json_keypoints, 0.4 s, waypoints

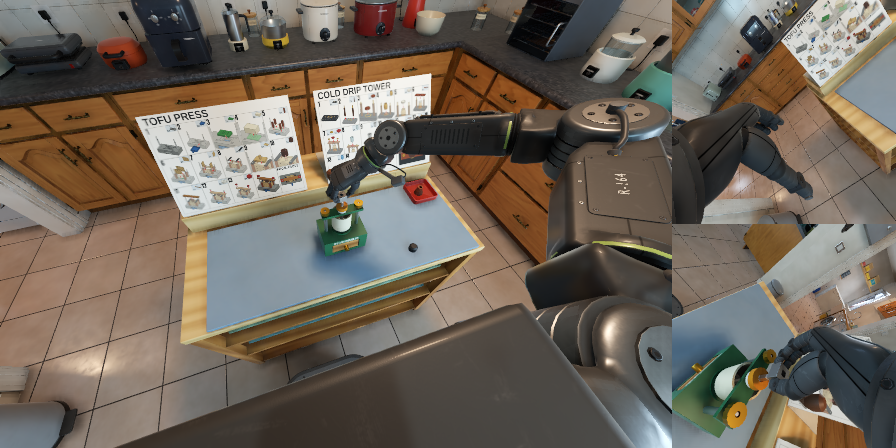R 512 -157 1012, 23 3 -97, -4 100 2, 17, tips 13 23 104, 21 52 105, 6 53 106, -9 36 47, -18 35 43. L 325 488 1186, 0 0 -100, -100 0 0, 81, tips 13 10 103, 18 -89 104, 3 -89 105, -11 -90 102, -24 -88 86. Base. Head -17 54. Camera 122 -21 1464, 56 -17 -81, -29 -96 0
{"right": {"points": [484.0, -160.9, 1128.6, 512.8, -175.6, 1011.6, 511.3, -139.0, 1012.4], "thumb": [12.5, 23.4, 104.4], "index": [20.5, 52.2, 104.5], "middle": [6.3, 53.0, 105.5], "ring": [-8.9, 36.0, 47.0], "little": [-18.5, 35.4, 42.6]}, "left": {"points": [325.5, 488.4, 1306.3, 274.9, 488.3, 1186.4, 375.5, 488.3, 1186.2], "thumb": [12.6, 10.3, 103.3], "index": [17.8, -89.0, 104.3], "middle": [3.4, -89.5, 105.3], "ring": [-10.6, -90.1, 102.1], "little": [-23.7, -87.8, 85.8]}, "base": [0.0, 0.0, 0.000], "head": [-0.299, 0.949]}

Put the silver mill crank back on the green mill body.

{"right": {"points": [485.5, -162.5, 1128.2, 513.9, -169.6, 1011.4, 513.1, -148.2, 1011.8], "thumb": [15.5, 46.7, 96.3], "index": [18.4, 42.8, 101.6], "middle": [5.1, 41.4, 100.5], "ring": [-8.1, 35.4, 46.8], "little": [-18.2, 35.4, 42.5]}, "left": {"points": [325.5, 488.2, 1306.3, 275.1, 488.3, 1186.3, 375.7, 488.2, 1186.3]}, "base": [0.2, -0.1, 0.000], "head": [-0.295, 0.948]}
